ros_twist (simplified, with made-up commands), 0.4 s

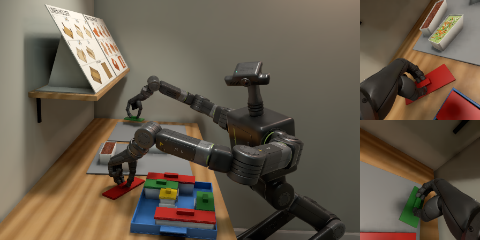R 483 -620 912, 0 0 -100, 83 -56 0, 27, tips 15 25 124, 24 67 125, 6 67 125, -10 42 56, -22 41 51. L 674 128 874, 0 0 -100, -66 75 0, 14, tips 15 -28 125, 24 -57 125, 7 -57 126, -10 -41 66, -21 -39 60. Base. Camera 857 1115 1365, -34 -90 -25, -94 34 7

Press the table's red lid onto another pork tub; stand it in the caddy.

right_twist: {linear: {x: 0.000, y: 0.000, z: 0.000}, angular: {x: 0.00, y: 0.00, z: 0.00}}
right_gripper: {position: 0.012}
right_thumb: {thumb_x: 0.000, thumb_y: 0.000, thumb_z: 0.000}
right_index: {index_x: 0.000, index_y: 0.000, index_z: 0.000}
right_middle: {middle_x: 0.000, middle_y: 0.000, middle_z: 0.000}
right_ring: {ring_x: 0.000, ring_y: 0.000, ring_z: 0.000}
right_little: {little_x: 0.000, little_y: 0.000, little_z: 0.000}
left_twist: {linear: {x: -0.005, y: -0.009, z: 0.058}, angular: {x: -0.01, y: -0.01, z: -0.02}}
left_gripper: {position: 0.000}
left_thumb: {thumb_x: 0.005, thumb_y: -0.058, thumb_z: -0.017}
left_index: {index_x: -0.007, index_y: 0.027, index_z: -0.007}
left_middle: {middle_x: -0.002, middle_y: 0.011, middle_z: -0.008}
left_ring: {ring_x: 0.000, ring_y: 0.000, ring_z: -0.008}
left_little: {little_x: 0.001, little_y: 0.000, little_z: -0.006}
cmd_vel: {linear: {x: 0.000, y: 0.000}, angular: {z: 0.000}}
